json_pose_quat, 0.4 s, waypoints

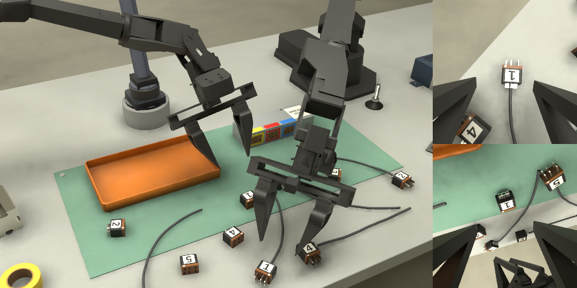R 302 30 83, 58 11 -81, 13 97 22, 52. L 476 10 55, 28 -47 -84, -86 -51 1, 52. Camera 853 -314 577, -70 40 -59, 49 87 0
{"right": {"position": [0.302, 0.030, 0.083], "rotation": [0.300, 0.095, 0.945, 0.086], "gripper": 0.052}, "left": {"position": [0.476, 0.010, 0.055], "rotation": [0.143, 0.835, -0.471, 0.247], "gripper": 0.052}}

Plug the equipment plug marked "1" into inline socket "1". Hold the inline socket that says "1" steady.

{"right": {"position": [0.308, 0.041, 0.063], "rotation": [0.311, 0.002, 0.950, 0.001]}, "left": {"position": [0.477, 0.009, 0.053], "rotation": [0.144, 0.835, -0.470, 0.246]}}
